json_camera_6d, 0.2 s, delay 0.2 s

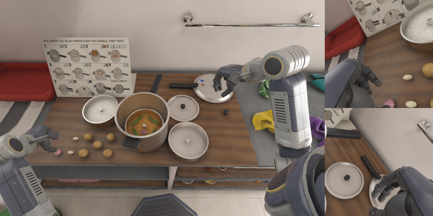R 217 -63 583, 0 58 81, -40 -75 53, 15, tips 15 31 125, 24 62 125, 6 62 126, -10 41 66, -21 39 60. L -430 140 625, 0 58 82, 41 75 -53, 24, tips 15 -20 125, 15 -74 126, 6 -43 74, -10 -40 66, -21 -39 59. Base. Head -9 54. Camera 693, 0 -58 -81
{"right": {"position": [0.217, -0.063, 0.583], "rotation": [-0.918, 0.324, -0.229, -0.396, -0.747, 0.534], "gripper": 0.015, "thumb": [0.015, 0.031, 0.125], "index": [0.024, 0.062, 0.125], "middle": [0.006, 0.062, 0.126], "ring": [-0.010, 0.041, 0.066], "little": [-0.021, 0.039, 0.060]}, "left": {"position": [-0.430, 0.140, 0.625], "rotation": [0.913, -0.334, 0.233, 0.407, 0.746, -0.527], "gripper": 0.024, "thumb": [0.015, -0.020, 0.125], "index": [0.015, -0.074, 0.126], "middle": [0.006, -0.043, 0.074], "ring": [-0.010, -0.040, 0.066], "little": [-0.021, -0.039, 0.059]}, "base": [0.000, 0.000, 0.000], "head": [-0.148, 0.951]}

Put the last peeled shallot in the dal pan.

{"right": {"position": [0.217, -0.063, 0.583], "rotation": [-0.918, 0.324, -0.228, -0.396, -0.747, 0.534], "gripper": 0.015, "thumb": [0.015, 0.031, 0.125], "index": [0.024, 0.062, 0.125], "middle": [0.006, 0.061, 0.126], "ring": [-0.010, 0.041, 0.065], "little": [-0.022, 0.039, 0.059]}, "left": {"position": [-0.456, 0.154, 0.633], "rotation": [0.871, -0.399, 0.287, 0.492, 0.722, -0.487], "gripper": 0.024, "thumb": [0.015, -0.019, 0.125], "index": [0.015, -0.074, 0.125], "middle": [0.006, -0.043, 0.073], "ring": [-0.010, -0.040, 0.065], "little": [-0.021, -0.039, 0.060]}, "base": [0.000, 0.000, 0.000], "head": [-0.146, 0.951]}
